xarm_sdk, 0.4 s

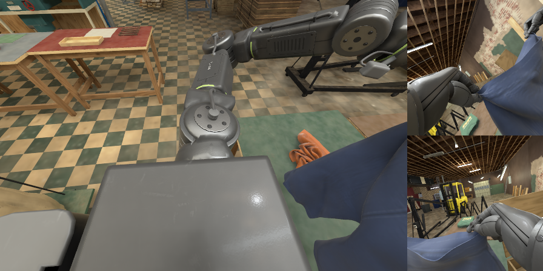R 497 -100 521, 36 79 -50, 92 -22 31, 0, tips 14 48 101, 20 38 104, 4 32 101, -8 36 47, -18 35 43. L 500 224 522, 52 -38 -76, -62 44 -65, 0, tips 12 -33 105, 18 -43 106, 3 -42 107, -10 -38 102, -23 -39 92. Base. Head 86 55. Camera 58 73 680, 4 57 -82, 100 -7 0
right.set_servo_cartesian([497.3, -100.1, 520.7, 147.9, -54.1, 103.4])
right.set_gripper_position(0)
right.move_thumb(13.7, 48.3, 101.3)
right.move_index(20.1, 37.8, 103.9)
right.move_middle(4.2, 31.9, 100.6)
right.move_ring(-8.1, 36.0, 46.8)
right.move_little(-18.4, 35.2, 42.7)
left.set_servo_cartesian([499.7, 223.7, 521.7, -139.8, -0.1, -125.6])
left.set_gripper_position(0)
left.move_thumb(12.3, -33.1, 104.7)
left.move_index(18.1, -42.8, 105.7)
left.move_middle(2.7, -42.4, 107.0)
left.move_ring(-10.4, -37.9, 102.1)
left.move_little(-22.8, -39.4, 91.9)
base.move(0.0, 0.0, 0.0)
head.move(86.0, 54.9)

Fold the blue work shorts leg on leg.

right.set_servo_cartesian([497.1, -100.3, 520.9, 148.0, -54.0, 103.4])
right.move_thumb(20.9, 82.4, 72.2)
right.move_index(11.7, 18.2, 91.8)
right.move_middle(2.2, 18.6, 90.0)
right.move_ring(-8.2, 35.8, 47.0)
right.move_little(-17.9, 34.5, 43.3)
left.set_servo_cartesian([499.6, 223.7, 522.0, -139.8, -0.1, -125.6])
left.move_thumb(21.3, -78.9, 70.1)
left.move_index(14.7, -16.3, 89.7)
left.move_middle(5.2, -24.9, 96.3)
left.move_little(-22.9, -40.1, 91.9)
base.move(-0.1, 0.0, 0.0)
